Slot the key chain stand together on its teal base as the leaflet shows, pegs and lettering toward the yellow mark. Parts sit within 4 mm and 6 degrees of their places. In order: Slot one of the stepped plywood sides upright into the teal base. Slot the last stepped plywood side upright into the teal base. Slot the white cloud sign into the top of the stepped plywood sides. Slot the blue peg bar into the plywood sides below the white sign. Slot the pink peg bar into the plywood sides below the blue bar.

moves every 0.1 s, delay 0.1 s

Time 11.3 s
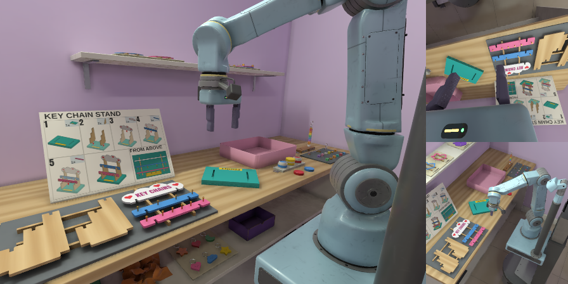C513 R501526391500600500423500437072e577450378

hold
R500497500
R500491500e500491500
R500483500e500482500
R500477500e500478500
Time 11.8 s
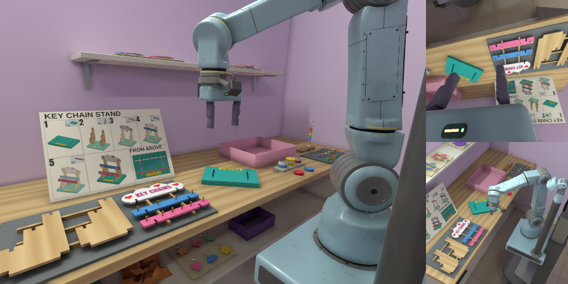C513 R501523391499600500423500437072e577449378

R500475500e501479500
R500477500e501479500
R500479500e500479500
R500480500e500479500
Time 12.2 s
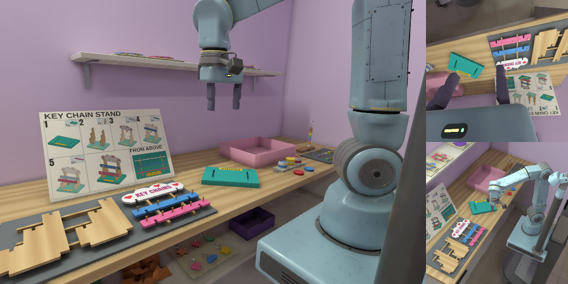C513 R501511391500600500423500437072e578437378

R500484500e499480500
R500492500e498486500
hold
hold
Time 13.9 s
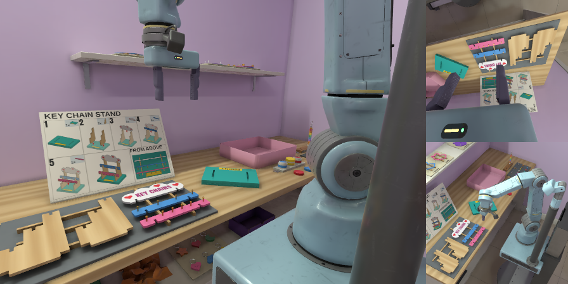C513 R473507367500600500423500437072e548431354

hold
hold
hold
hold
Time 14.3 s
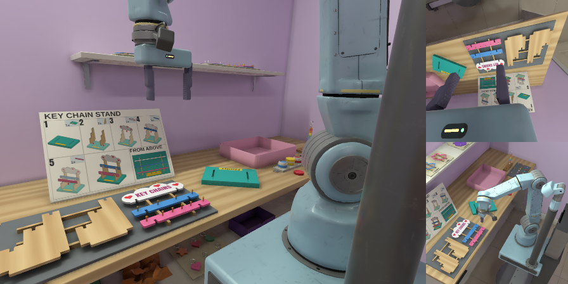C513 R472507367500600500423500437072e548431354

hold
R492514508498514498475
R483528517497529495500
R478537522496539493500
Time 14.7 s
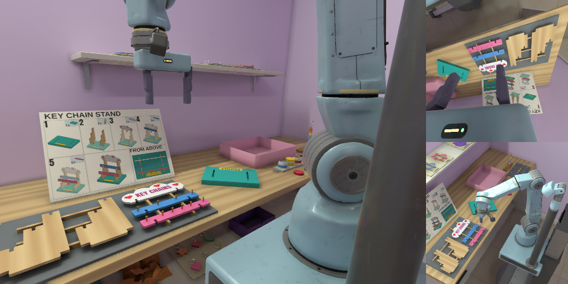C513 R468513370503600497411501455066e540432356

R479536521497543493500
R479536522498545493500
R478536522499545492500
R480535521501545491500
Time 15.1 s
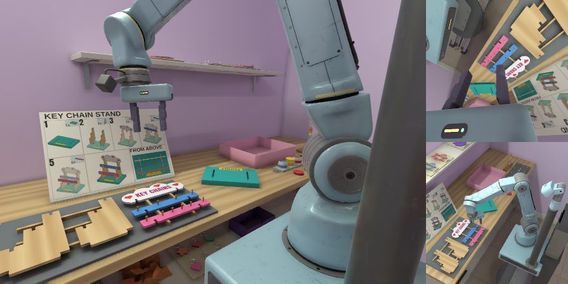C513 R459529380510599489403512519047e520439362

R480535521502545490500
R480534520503544490500
R480533520504544490500
R480533520504545489500
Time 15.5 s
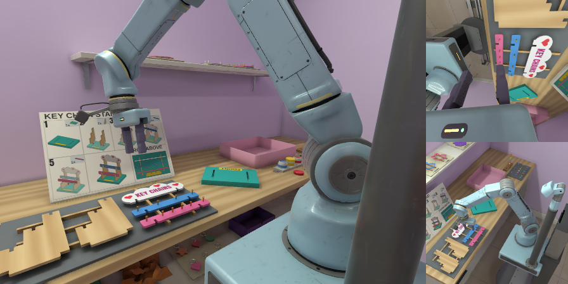C513 R450544389516597484440523577047e501450366

R481533520505544487500
R482532519506543487500
R481532519506544486500
R482531518506543486500
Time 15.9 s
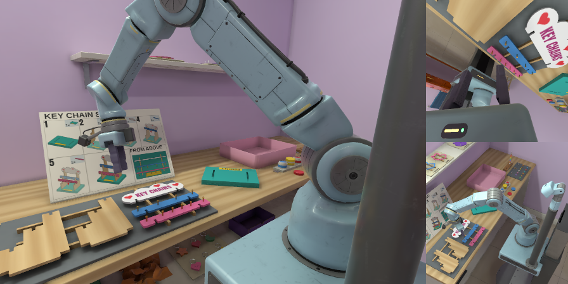C513 R442558397523595477506522597047e484466368

R482531518506542486500
R482530517506540486500
R483529517506537487500
R487522513504529490500
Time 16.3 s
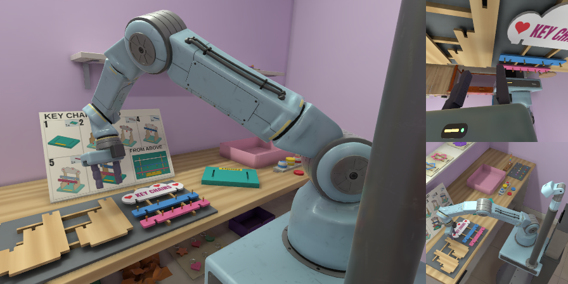C513 R434571405527591470564506576047e471485372

R491515509503521494500
R495507505502510498500
hold
R500500500500500500500
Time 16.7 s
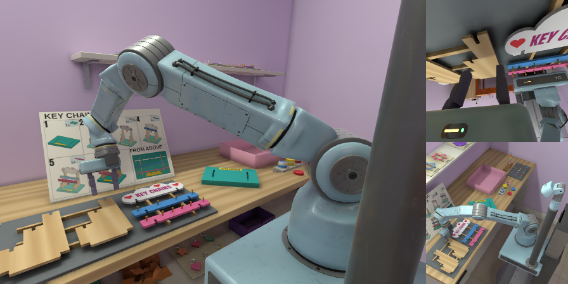C513 R431576408527591467578500563047e468492373

hold
R500502500
R501513498
R502525496
R502525496
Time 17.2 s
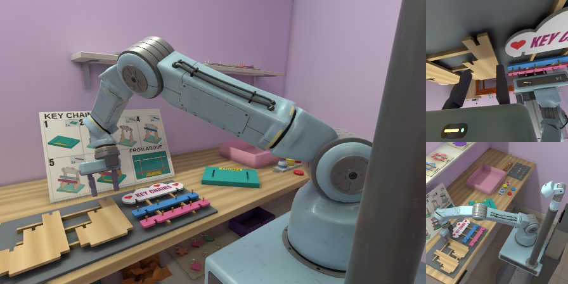C513 R431579407527591467578500563047e467495373

R502516498
R501509499
R500506499500500501460
R500503499500501501460
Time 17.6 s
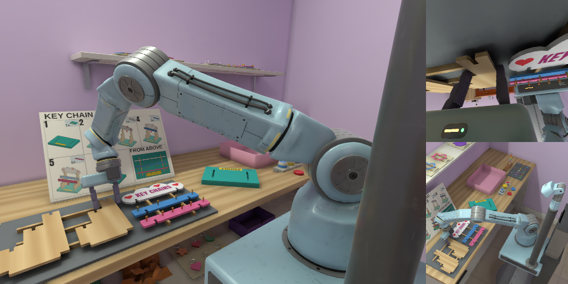C513 R432586406527591467578500563047e466497373

R500500500500500500460
R500499500500500500462
R500500500
hold
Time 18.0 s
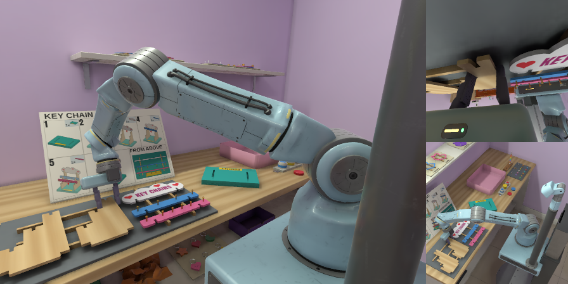C513 R432587406526591467578500562037e466497373

R500498500
R500490500
R500480500499498500500
R503474501493488504500
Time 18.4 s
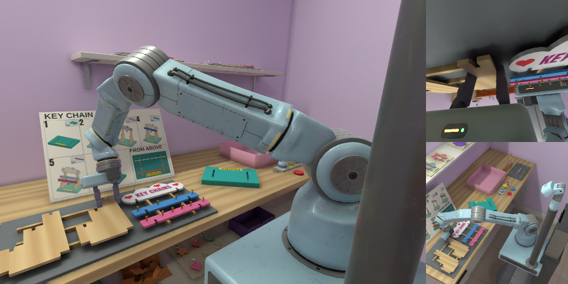C513 R432584406526591467578500562037e467494373

R508472502486478508500
R515475506483471511500
R520480508483468512500
R524484509483468511500
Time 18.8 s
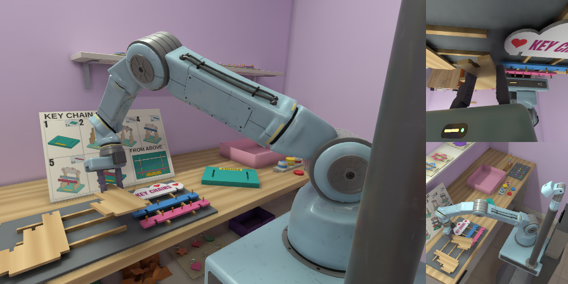C513 R436574407527588460555520581037e472487379

R528486511484468511500
R530487513485469511500
R533487514485468511500
R535488515485468511500
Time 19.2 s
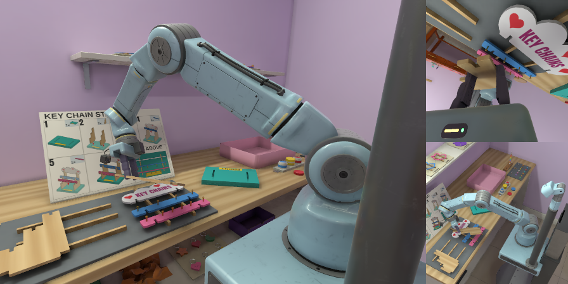C513 R449567412533583455501548588037e482478391

R537489515485468511500
R540489517485467510500
R542488518485467510500
R545487520484466510500
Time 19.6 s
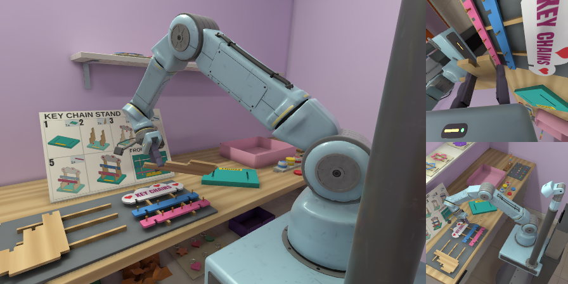C513 R466562419542579456453561564037e493471399

R549486521483464509500
R554485524482462509500
R556485525481462508500
R560484527480461507500
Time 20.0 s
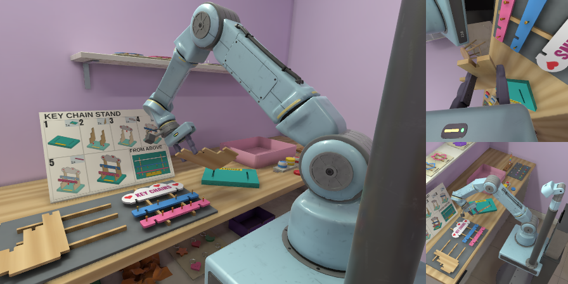C513 R488556429553576462421561512037e506464405

R561483528479461506500
R561483528479462505500
R561483529479462503500
R560485529478462502500
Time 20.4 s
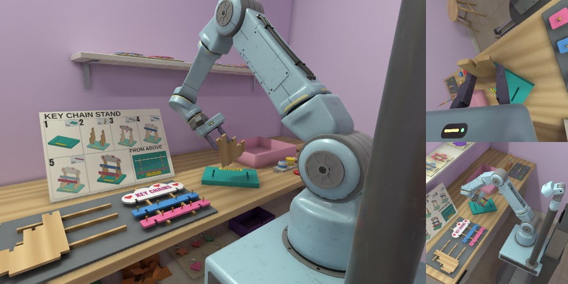C513 R511549439564572472425549455037e516458407

R560487529477463501500
R556491527476464500500e527492504
R549496524476467500500
R537500519480473500500
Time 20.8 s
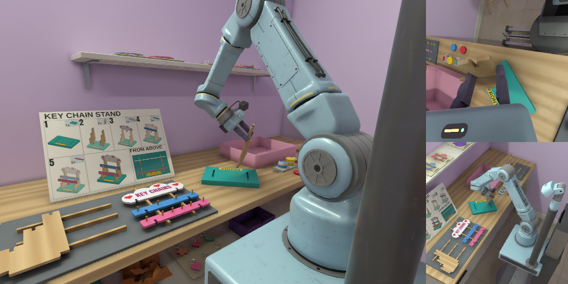C513 R536544451574566486463522410037e528453409

R524503513485481500500
R510503506492490500500
R503502502
R500500500
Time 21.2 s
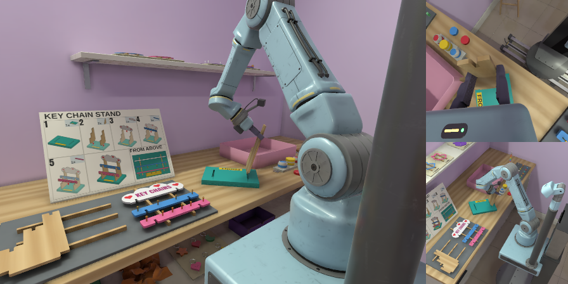C513 R548545457576564493492499400037e533453410

hold
hold
R501507499
R502514499500501501500
R502512499
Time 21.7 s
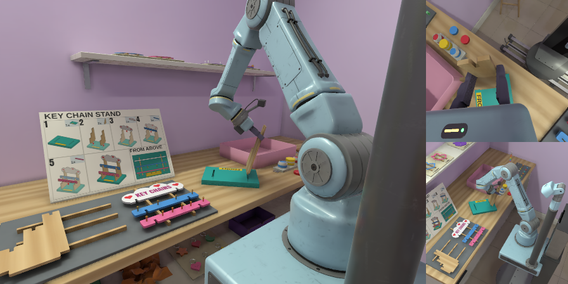C513 R548547456576564493491500400037e533454412

R502506499
R502502499
R501501500
R497500501500500497500
